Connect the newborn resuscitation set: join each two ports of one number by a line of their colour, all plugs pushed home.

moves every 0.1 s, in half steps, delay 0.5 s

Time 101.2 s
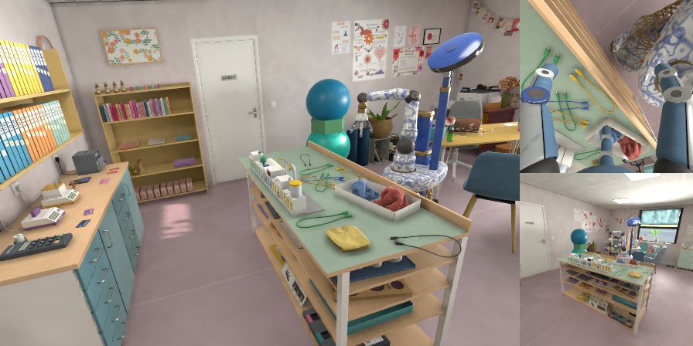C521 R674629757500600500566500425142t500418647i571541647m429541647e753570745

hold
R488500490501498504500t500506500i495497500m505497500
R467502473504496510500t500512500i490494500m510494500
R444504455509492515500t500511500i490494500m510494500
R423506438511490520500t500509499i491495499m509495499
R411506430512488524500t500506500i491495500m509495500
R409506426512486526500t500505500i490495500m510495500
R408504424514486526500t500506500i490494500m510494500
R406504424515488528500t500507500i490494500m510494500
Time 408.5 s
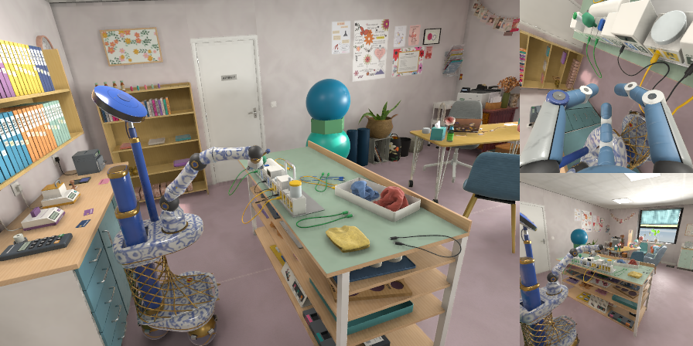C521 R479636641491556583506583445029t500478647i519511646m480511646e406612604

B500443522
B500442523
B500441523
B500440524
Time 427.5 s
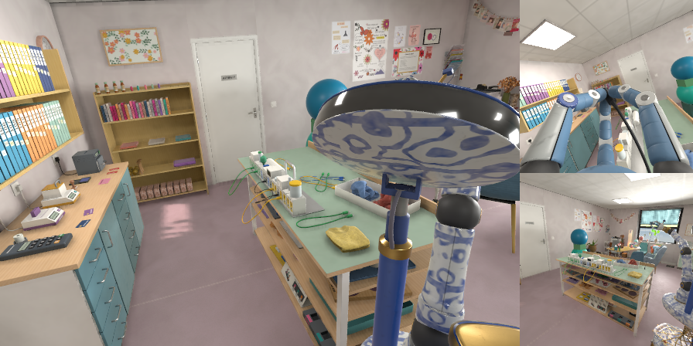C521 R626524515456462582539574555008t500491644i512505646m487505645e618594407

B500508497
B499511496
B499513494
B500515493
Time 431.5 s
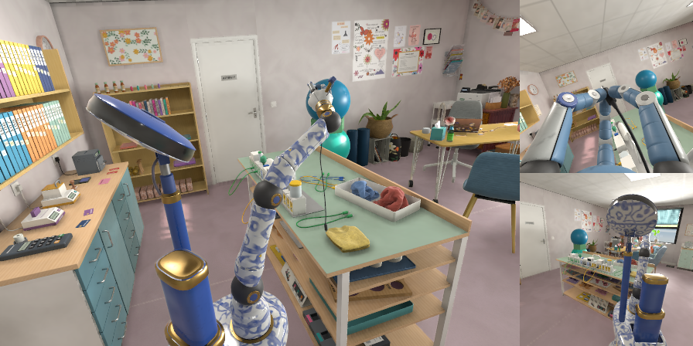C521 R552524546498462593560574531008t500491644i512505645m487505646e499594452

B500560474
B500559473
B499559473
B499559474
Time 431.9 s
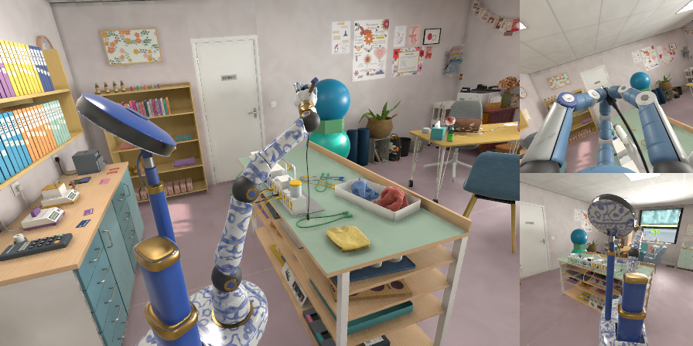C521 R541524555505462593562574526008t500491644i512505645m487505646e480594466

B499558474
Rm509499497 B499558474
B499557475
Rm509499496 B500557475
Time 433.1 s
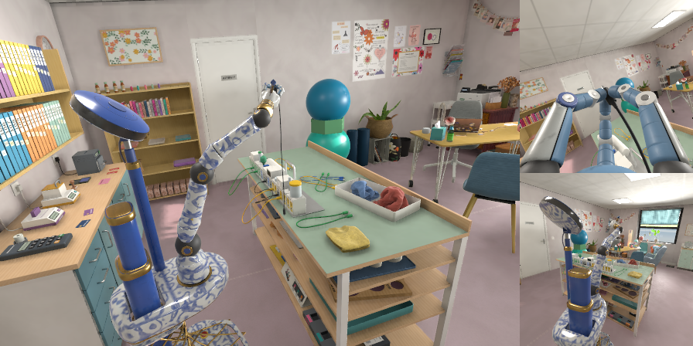C521 R513524586527462589567574511008t500491644i512505645m487505646e433594514

B499548479
B499546480
B499545480
B499543480
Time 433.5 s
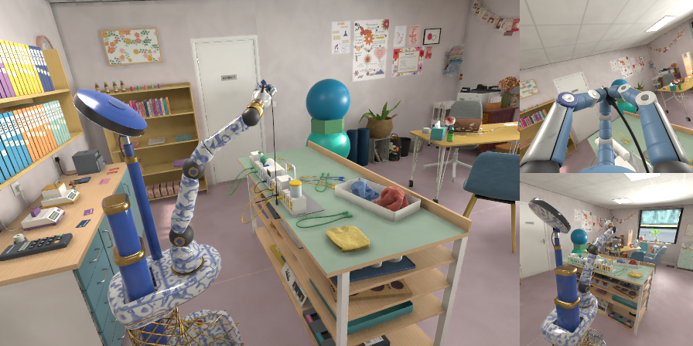C521 R506524596533462586567574506008t500491644i512505645m487505646e421594530

B499542481
B500540482
B500538483
B499537484
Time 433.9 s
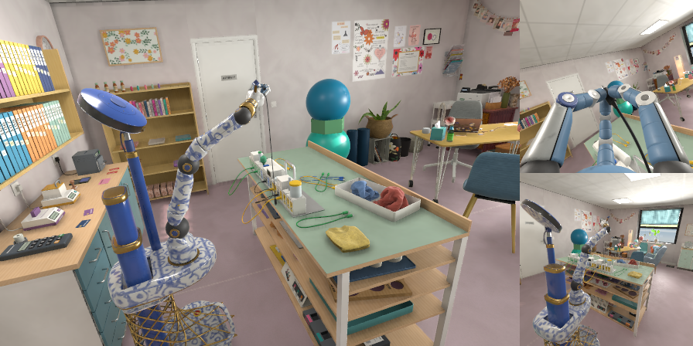C521 R500524606539462584568574502008t500491644i512505645m487505646e411594546

B499536485
B499534485
B499531486
B499529487
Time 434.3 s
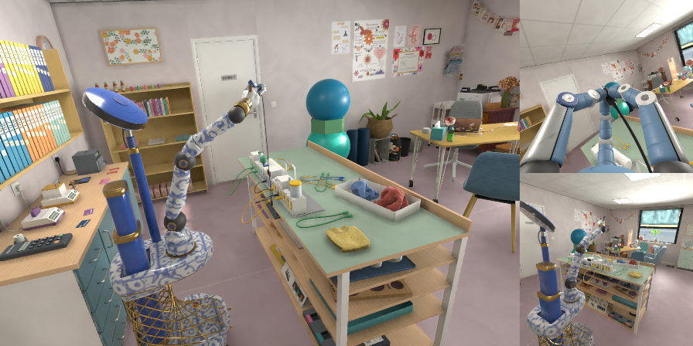C521 R496524615543462582568574498008t500491644i512505645m487505646e403594560

B500528488
Ri493499497 B500526488
B499524489
B499521490
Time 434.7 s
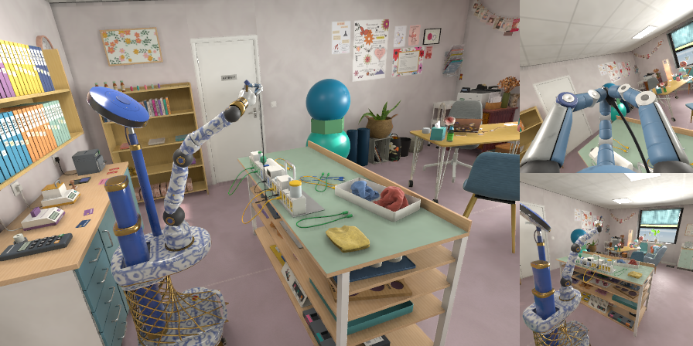C521 R493524623547462580567574495008t500491644i512505645m487505646e397594573

Ri492499497 B499519491
B500518492
B500516493
B500513494
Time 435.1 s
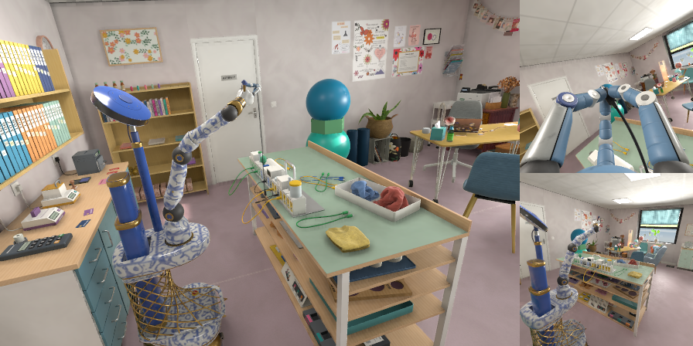C521 R491524629550462578567574492008t500491644i512505645m487505646e393594583

B499511495
B499509496
B500507497
B500505498
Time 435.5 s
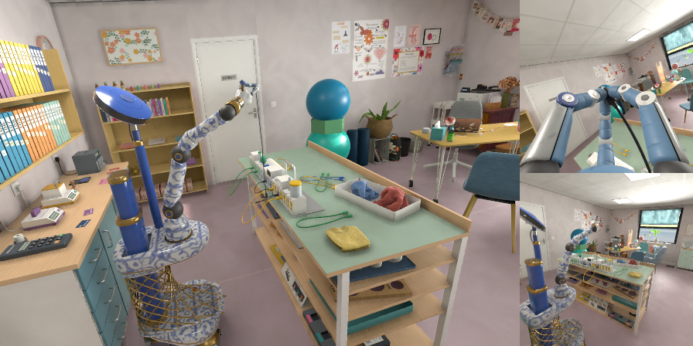C521 R489524632552462577567574491008t500491644i512505646m487505646e390594590

hold
hold
hold
hold
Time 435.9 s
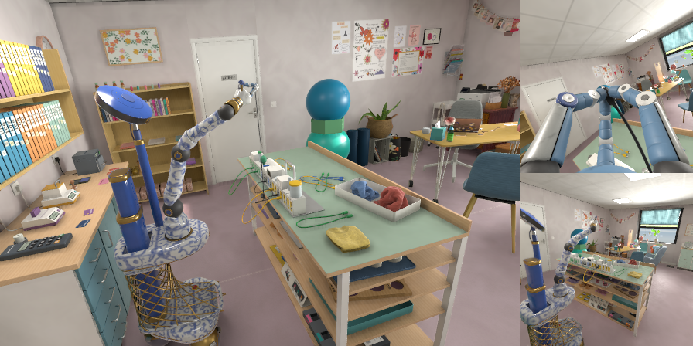C521 R488524635553462576567574489008t500491644i512505646m487505646e389594594

hold
Rm509500496
hold
hold
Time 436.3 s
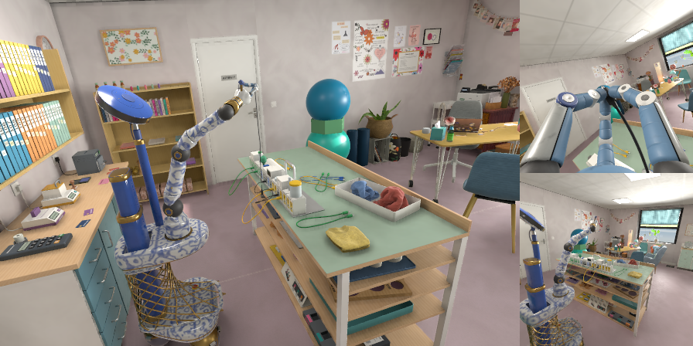C521 R488524636554462576567574489008t500491644i512505646m487505646e388594595

Ri493498497m507498497
hold
hold
hold
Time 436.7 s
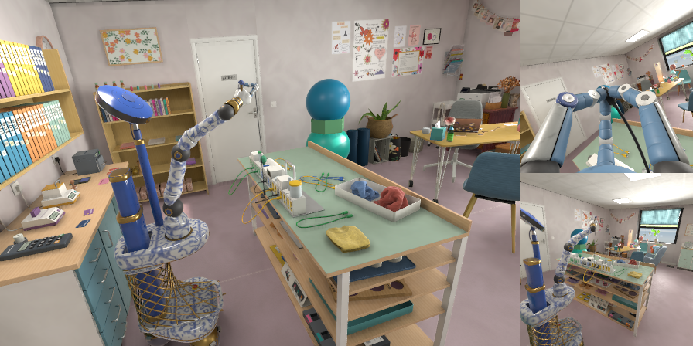C521 R488524636554462576567574489008t500492644i512505646m488505646e388594595

hold
hold
hold
hold
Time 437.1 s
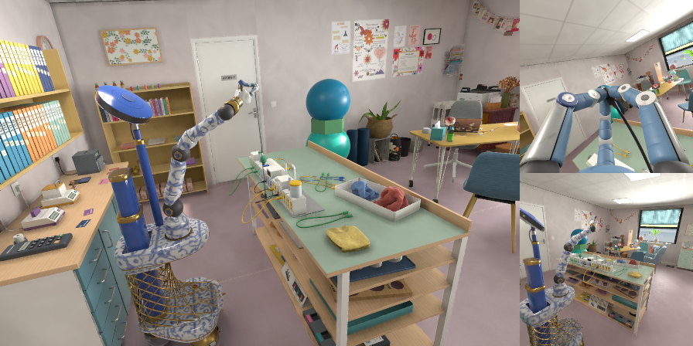C521 R488524636554462576567574489008t500492644i512505646m487505646e388594595

hold
hold
hold
hold
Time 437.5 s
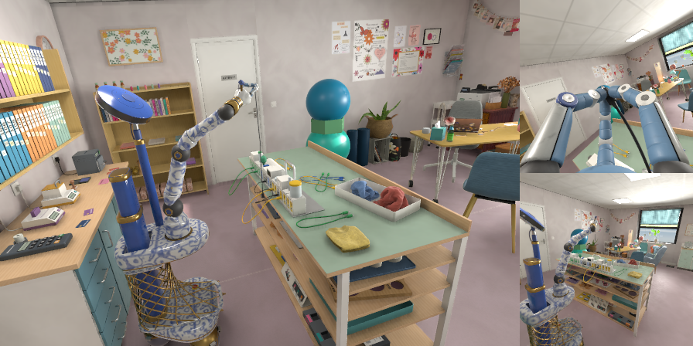C521 R488524636554462576567574489008t500492644i512505646m487505646e388594595

hold
hold
hold
hold
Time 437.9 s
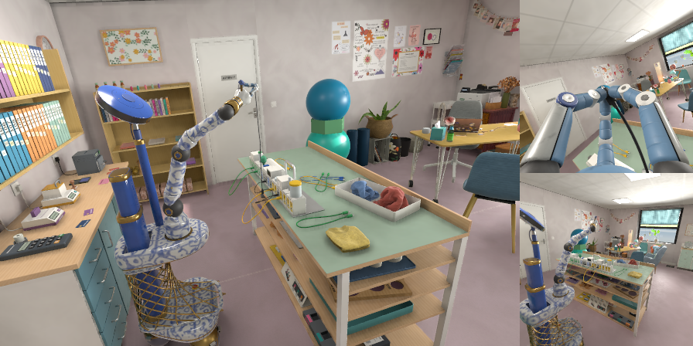C521 R488524636554462576567574489008t500492644i512505646m487505646e388594595

Rm508499497
hold
R499500504
R492500524
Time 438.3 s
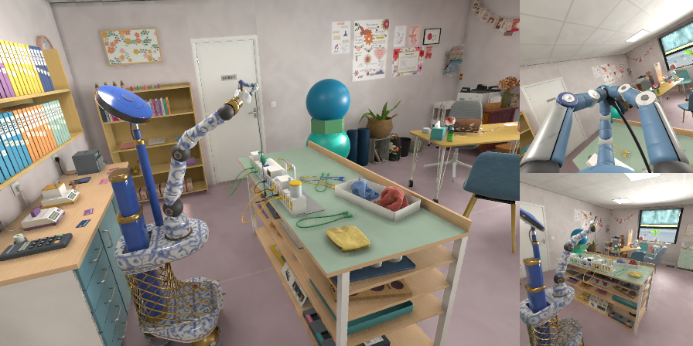C521 R488524636554462576567574489008t500492644i512505646m487505646e388594595

R482498548
R470498574
R465500593
R462502600
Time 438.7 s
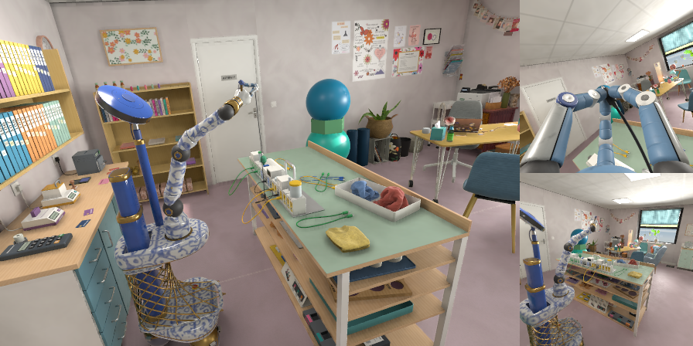C521 R488524636554462576567574489008t500492644i512505646m487505646e388594595

R462502600
R462500600
R462500600
R462500600
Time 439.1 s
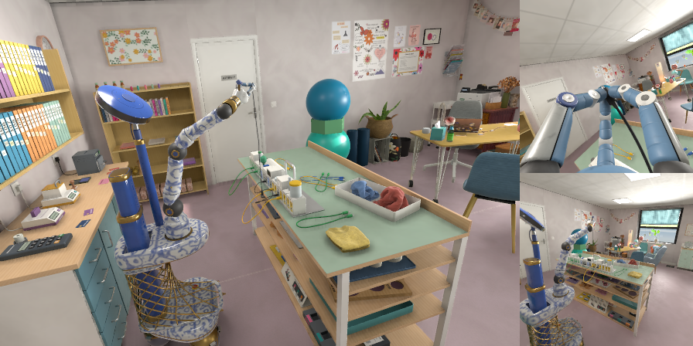C521 R484524649554462576567574489008t500492644i512505646m487505646e383593598

R464500599
R464500601
R462506600
R464528599497504505500
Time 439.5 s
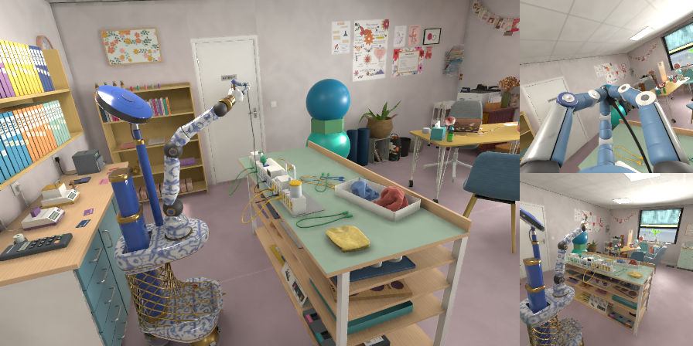C521 R475524671554463576567574489008t500492644i512505646m487505646e376591602

R471548592495510509500
R480544562497508507500
R489536530497506505500
R498532512497506505500m509500496
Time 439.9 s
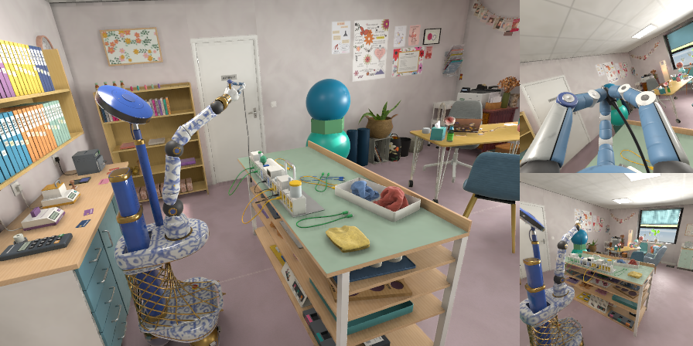C521 R468525691554463576567574489008t500492644i512505646m487505646e377591606

R498532514497506505500
R499534516497506507500e478498514
R498534514497506507500e473500521
R494536515497506507500e469500519
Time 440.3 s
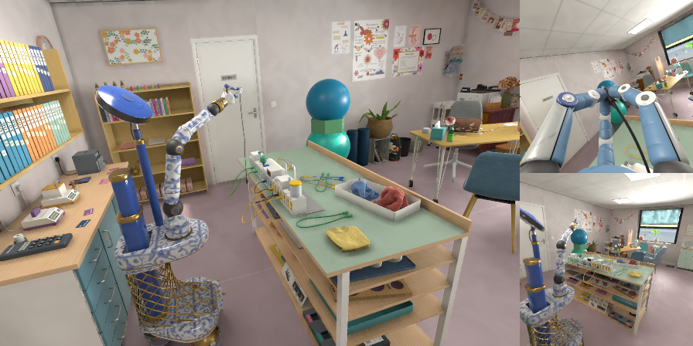C521 R461534710559467574563576483008t500492644i512505646m487505646e376592611

R499542506495508507500m508499497e468500513
R504548501495510507500e467500511
R504550499497510507500e469500511
R506554501497510509500m507497497e468502515
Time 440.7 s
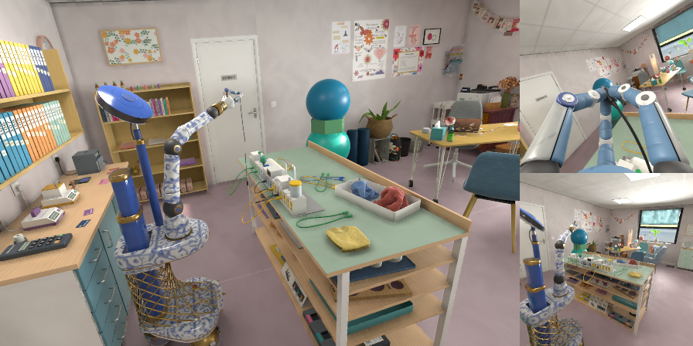C521 R461541714563471572559578479008t500492644i513505646m488506646e373591613

R507574503494514511500e458506527
R509596505492518513500e443512546
R509604503492520515500e433520562
R508608501491522518500m507499497e428534581
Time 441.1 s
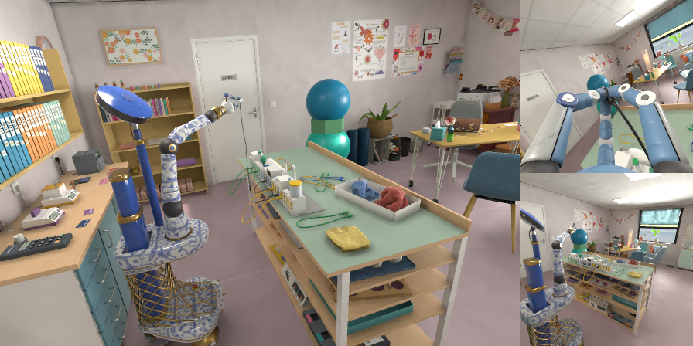C521 R461549715568476569554580474008t500492644i513505646m488506646e366591616

R507608503491522518500
R507610505490520516500i493498497e424568616
R509612503490520516500e435586622
R512614500491520518500m508499497e448604624
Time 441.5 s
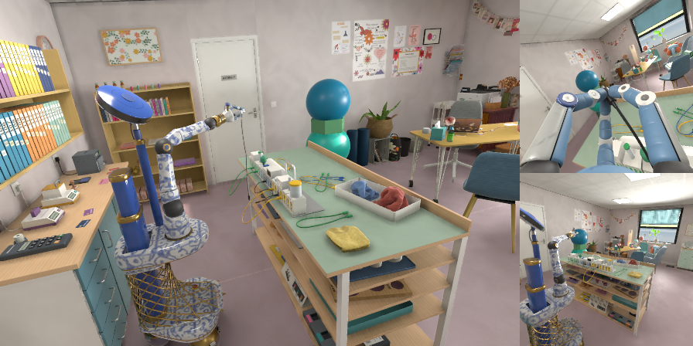C521 R463566715576484563545583466008t500492644i512505646m487505646e358592620

R511616502491520518500e462612616
R511614502491520518500e478612599
R510612500491520518500e489608583
R510614500491522518500e497602569
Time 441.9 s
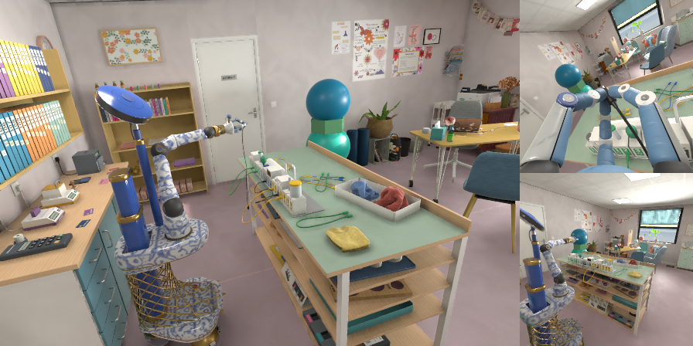C521 R465594715587500549527585454008t500492644i512505646m487505646e343601638

R512612500492522515500e504596558
R512612500492520515500e510592549
R510612500491520518500
R510612498491520518500
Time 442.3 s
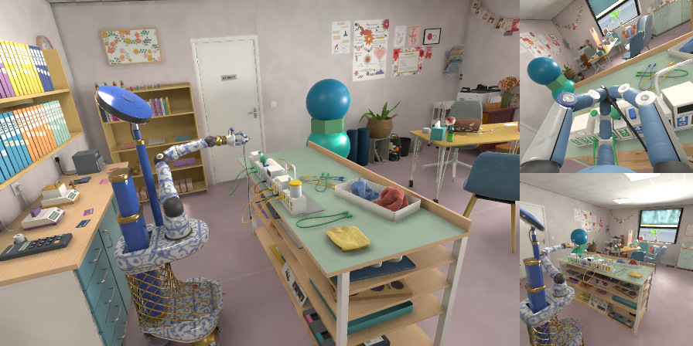C521 R468619714593514535508584446008t500492644i512505646m487505646e335623661

R510612498493518517500
R510610496493518517500m508499496
R508608497492516513500
R508606497494514511500
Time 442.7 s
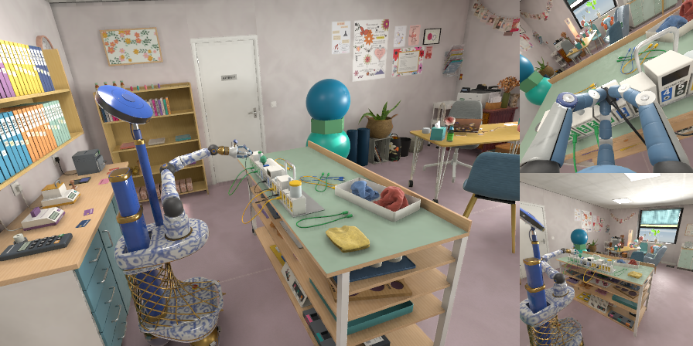C521 R471644713595527519489580441008t500492644i512505646m487505646e335644674

R506586499497510509500
R504560499499506506500
R500532498499502504500m508500497
hold
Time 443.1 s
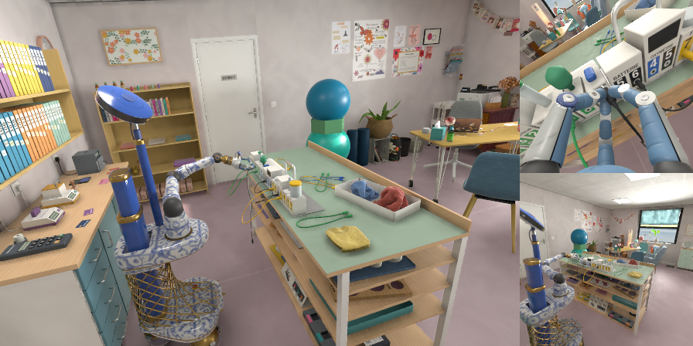C521 R473669711592539503471574440008t500492644i512505646m487505646e339661680

hold
hold
hold
hold
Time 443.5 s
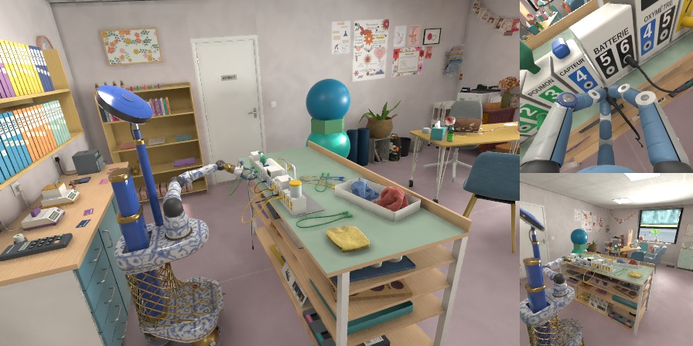C521 R474686710590543496463571440008t500492644i512505646m487505646e342672682

hold
hold
hold
hold
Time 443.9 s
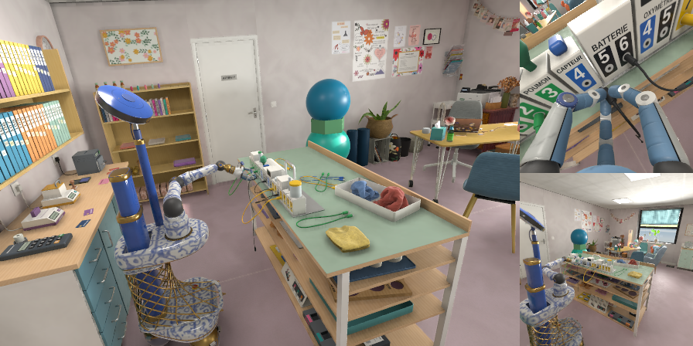C521 R474686710590544496463571440008t500492644i512505646m488506646e342672682

hold
R500500500
hold
hold
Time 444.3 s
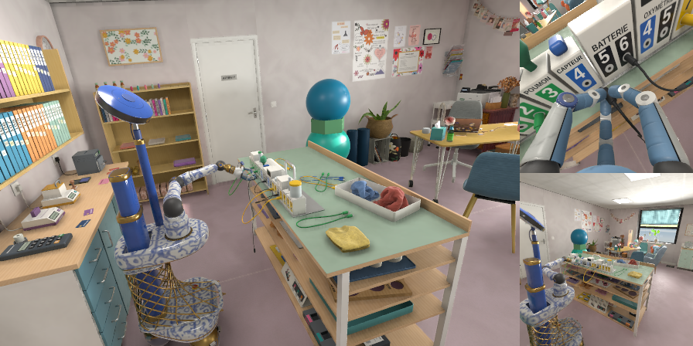C521 R474686710590544496463571440008t500492644i512505646m488506646e342672682

hold
hold
hold
hold
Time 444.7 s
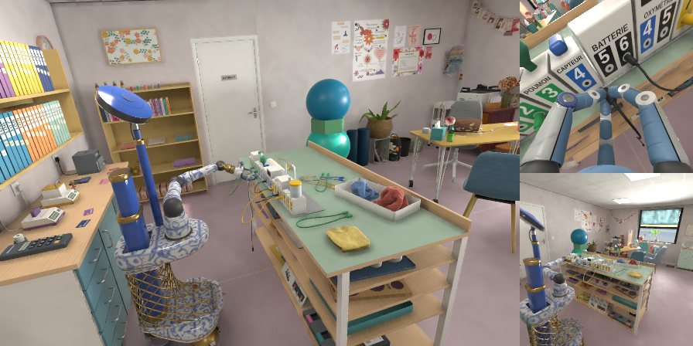C521 R474686710590544496463571440008t500492644i512505646m488506646e342672682

hold
hold
hold
hold
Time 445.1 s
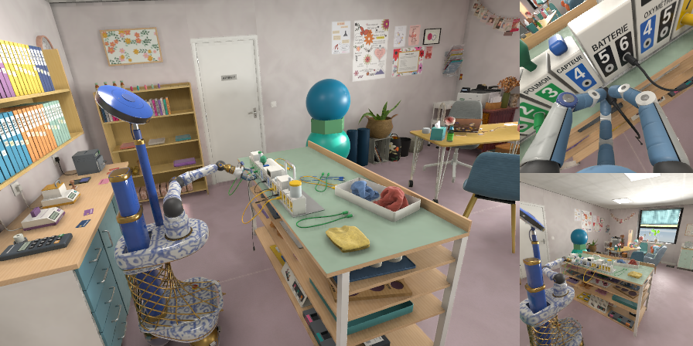C521 R474686710590544496463571440008t500492644i512505646m488506646e342672682

hold
hold
hold
hold
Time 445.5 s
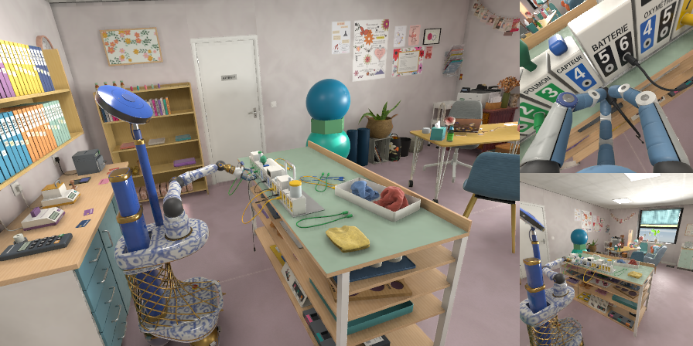C521 R474686710590544496463571440008t500492644i512505646m488506646e342672682

hold
hold
hold
R511500492499502504500t500502499i492497496m509499496
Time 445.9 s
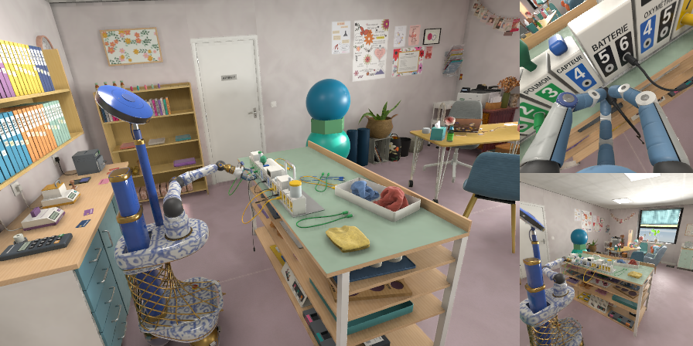C521 R474686710590544496463571440008t500492644i512505646m488506646e342672682

R522500486497504509500m510498496
R525502482498506512500i491497496
R525502482498506512500
R523502482496504511500m510498495
R522502484497504509500
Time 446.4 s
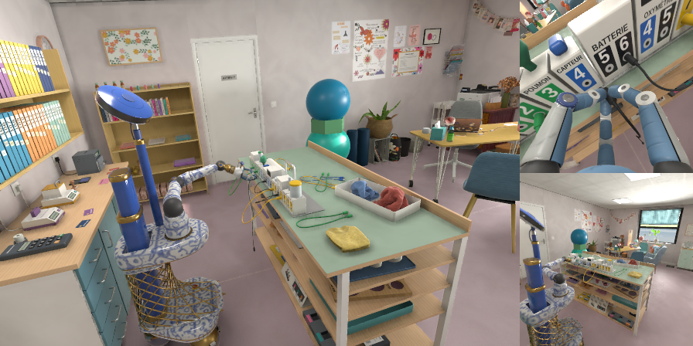C521 R474686710590544496463571440008t500492644i512505646m488506646e342672682

R519500493499502506500
R518498501
R515498506m509498496
R515498504
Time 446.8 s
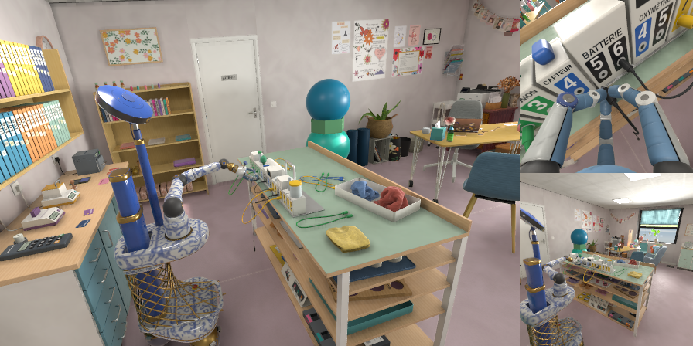C521 R478687707586551492455567441007t500492644i512505645m488506646e348668683

R511500502
R508500501502500500500
R508498501509500503500
R510496500517500505500
